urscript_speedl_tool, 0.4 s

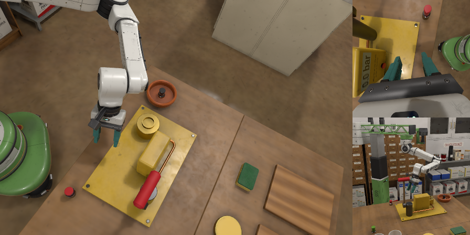R -92 774 310, -7 91 -41, -99 0 15, 53. Camera 897, 16 87 47, 98 -18 0

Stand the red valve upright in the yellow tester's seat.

speedl(in_tool([0.196, 0.101, 0.100, -0.20, 0.01, 0.41]), a=5)
rq_move(103)
